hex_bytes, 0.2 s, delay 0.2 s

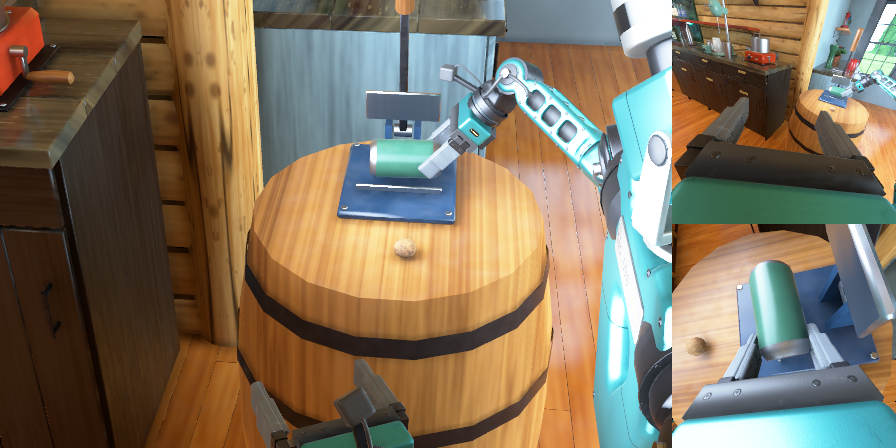R 154 866 1464, -66 75 8, 12 0 99, 64. L -28 659 685, -37 7 92, 93 7 37, 94. Camera 943, 0 57 83, 100 1 0

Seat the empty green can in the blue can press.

7AD8418667E67FE82759E800800800800800800000
